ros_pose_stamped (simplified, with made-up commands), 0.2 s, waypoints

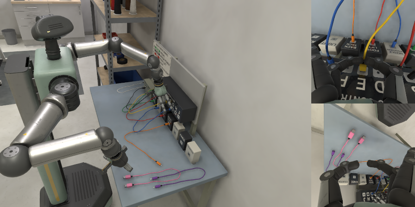R 272 -452 153, 28 26 -92, -52 85 8, 16, tips 0 -18 129, 23 101 131, 0 16 130, -23 102 129. L 651 -68 178, 20 -10 -97, 1 100 -10, 0, tips 0 11 129, 23 -102 130, 0 -7 130, -23 -104 128. Base. Camera 99 -1102 1020, 36 73 -59, 92 -39 8
right_pose: {position: {x: 0.2718, y: -0.4516, z: 0.1528}, orientation: {x: -0.257, y: 0.947, z: 0.089, w: 0.173}}
right_gripper: {position: 0.0159}
right_thumb: {thumb_x: 0.0000, thumb_y: -0.0178, thumb_z: 0.1289}
right_index: {index_x: 0.0230, index_y: 0.1010, index_z: 0.1307}
right_middle: {middle_x: 0.0000, middle_y: 0.0159, middle_z: 0.1304}
right_ring: {ring_x: -0.0230, ring_y: 0.1025, ring_z: 0.1289}
left_pose: {position: {x: 0.6515, y: -0.0679, z: 0.1784}, orientation: {x: 0.002, y: 0.993, z: -0.049, w: 0.103}}
left_gripper: {position: 0.0002}
left_thumb: {thumb_x: 0.0000, thumb_y: 0.0111, thumb_z: 0.1288}
left_index: {index_x: 0.0230, index_y: -0.1022, index_z: 0.1296}
left_middle: {middle_x: 0.0000, middle_y: -0.0067, middle_z: 0.1304}
left_ring: {ring_x: -0.0230, ring_y: -0.1038, ring_z: 0.1278}
base: {forward: 0.0000, left: 0.0000, turn_left: 0.000}

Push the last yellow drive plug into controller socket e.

right_pose: {position: {x: 0.2725, y: -0.4515, z: 0.1527}, orientation: {x: -0.254, y: 0.947, z: 0.088, w: 0.175}}
right_gripper: {position: 0.0165}
right_thumb: {thumb_x: 0.0000, thumb_y: -0.0179, thumb_z: 0.1290}
right_index: {index_x: 0.0230, index_y: 0.1030, index_z: 0.1294}
right_middle: {middle_x: 0.0000, middle_y: 0.0161, middle_z: 0.1301}
right_ring: {ring_x: -0.0230, ring_y: 0.1027, ring_z: 0.1286}
left_pose: {position: {x: 0.6630, y: -0.0675, z: 0.1793}, orientation: {x: 0.002, y: 0.993, z: -0.055, w: 0.106}}
left_gripper: {position: 0.0000}
left_thumb: {thumb_x: 0.0000, thumb_y: 0.0048, thumb_z: 0.1251}
left_index: {index_x: 0.0230, index_y: -0.1042, index_z: 0.1279}
left_middle: {middle_x: 0.0000, middle_y: 0.0036, middle_z: 0.1239}
left_ring: {ring_x: -0.0230, ring_y: -0.1039, ring_z: 0.1277}
base: {forward: -0.0003, left: 0.0000, turn_left: 0.000}
